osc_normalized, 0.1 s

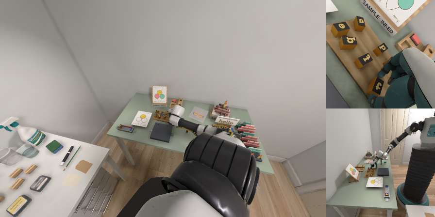R 367 -571 832, 0 0 -100, 75 -66 0, 21, tips 15 22 125, 15 72 126, 7 43 74, -10 40 66, -21 39 60. Base. Head -51 44. Camera 44 -70 1531, 45 -56 -70, -78 -63 0

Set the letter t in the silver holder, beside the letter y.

[0.000, 0.000, 0.000, 0.000, 0.000, 0.000, 0.60, 0.000, 0.015, 0.000, 0.000, -0.021, 0.000, 0.000, 0.000, 0.000, 0.000, 0.000, 0.000, 0.000, 0.000, 0.000, 0.000, 0.000, 0.000, 0.000, 0.000]
